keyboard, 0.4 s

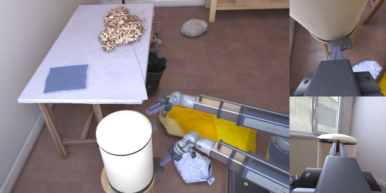R -25 873 868, -63 -31 -71, -75 0 66, 9. L 31 1141 756, -58 82 1, 2 0 100, 0. Camera 1568, -4 66 75, 100 5 0

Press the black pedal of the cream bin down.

R> a1 r30 s1 k6 q1 j5 x9 L> a5 f16 l7
